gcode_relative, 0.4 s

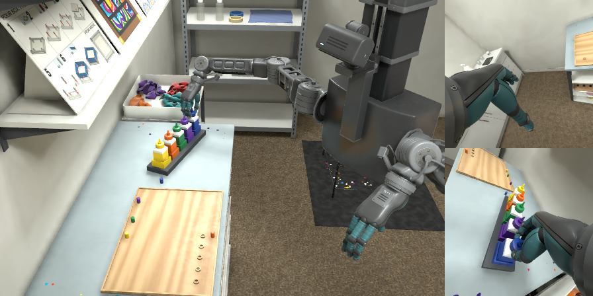R 207 -804 128, 0 0 -100, 96 27 0, 26, tips 15 25 124, 24 67 125, 6 67 125, -10 40 63. L 451 339 378, 1 0 -100, -100 0 -1, 96, tips 15 12 123, 21 -106 124, 4 -106 125, -13 -107 122. Base. Camera 1149 761 1103, -49 -69 -54, -81 58 0

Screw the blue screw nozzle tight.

T1 G91 G1 X-0.3 Y-0.3 Z0.0 A0.3 B0.1 C-37.2 S11.1
T1 M100 (index) 0.2 -1.8 -0.8
T1 M100 (middle) 0.2 -2.1 -0.3
T1 M100 (ring) 0.0 1.1 -3.6
